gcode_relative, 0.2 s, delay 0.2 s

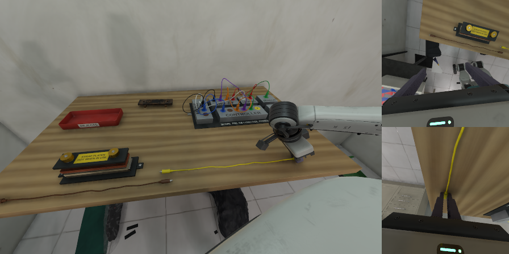R 221 -536 18, -23 -56 -80, 92 -38 0, 12. L 411 326 286, 0 0 -100, 0 -100 0, 128. Base. Head -29 42. Camera 144 -40 440, 66 -36 -66, -48 -88 0

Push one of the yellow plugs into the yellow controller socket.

T1 G91 G1 X13.1 Y-6.1 Z23.6 A4.0 B-4.6 C-3.4 S0.5
